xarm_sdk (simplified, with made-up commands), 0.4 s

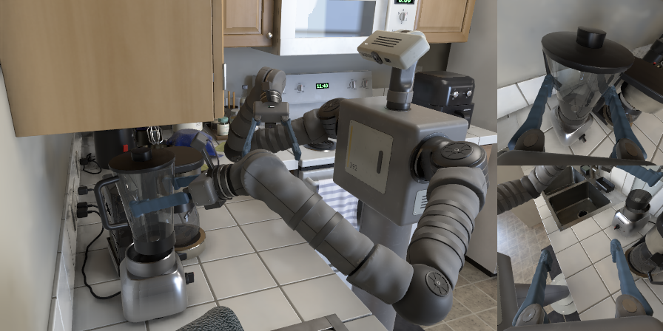R 364 -67 1191, 31 72 -62, 92 -39 0, 124. L 697 67 1188, 70 -63 -34, -67 -74 0, 107. Camera 811 843 1559, -36 -86 -37, -92 38 1
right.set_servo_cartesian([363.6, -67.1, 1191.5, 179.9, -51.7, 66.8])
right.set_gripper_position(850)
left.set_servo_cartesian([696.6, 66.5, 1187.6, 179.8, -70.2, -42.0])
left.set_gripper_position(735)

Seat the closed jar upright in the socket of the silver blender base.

right.set_servo_cartesian([363.3, -67.1, 1191.6, 179.9, -51.7, 66.8])
left.set_servo_cartesian([702.4, 66.0, 1186.3, 180.6, -71.7, -42.5])
left.set_gripper_position(671)
